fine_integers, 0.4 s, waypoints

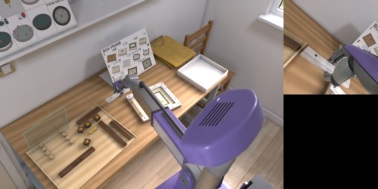R 829 -98 101, -1 -1 -100, 100 9 -1, 25, tips 16 27 122, 24 67 123, 6 67 123, -8 29 65, -17 31 57. Base. Camera -173 553 1390, 52 -44 -73, -60 -80 6
82897,-9823,10117,-21128,-23220,149,2505,1553,2684,12152,2400,6691,12267,607,6688,12253,-774,2877,6453,-1688,3131,5663,0,0,0

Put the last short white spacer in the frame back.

80759,-10527,10063,-14873,-27621,20,1011,1737,4424,11598,2284,5819,12082,625,5823,11960,-789,2878,6317,-1565,3080,5784,-9,24,0
